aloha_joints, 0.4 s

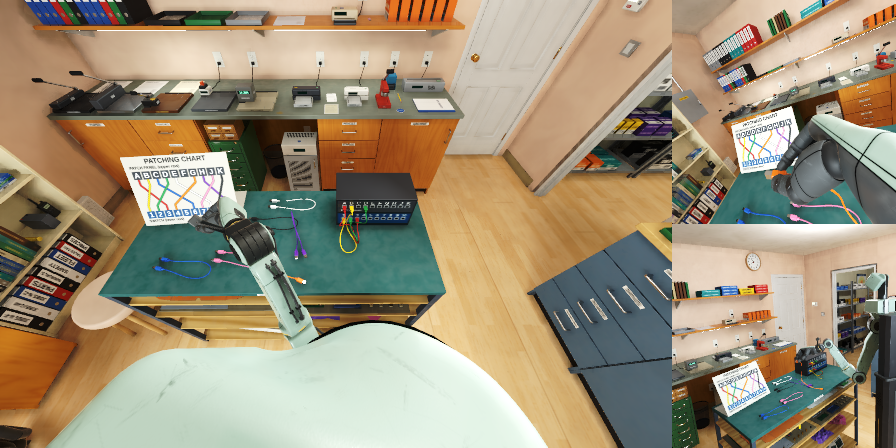R joints -65 12 135 10 -82 64, 245 548 1188, -38 76 -53, 89 45 0, 0, tips 21 43 148, 22 68 150, 8 54 76, -14 52 67. Torso joints 703. Base. Head 30 52. Camera 95 38 1676, 53 31 -79, 50 -87 0
[-1.127, 0.214, 2.348, 0.167, -1.437, 1.117, 0.00, 0.021, 0.043, 0.148, 0.022, 0.068, 0.150, 0.008, 0.054, 0.076, -0.014, 0.052, 0.067, 0.703, 0.000, 0.000, 0.000, 0.523, 0.907]

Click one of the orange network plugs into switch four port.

[-1.079, 0.394, 2.432, 0.194, -1.624, 1.223, 0.00, 0.023, 0.055, 0.144, 0.024, 0.055, 0.146, 0.008, 0.053, 0.076, -0.014, 0.052, 0.067, 0.703, 0.000, 0.000, 0.000, 0.522, 0.907]
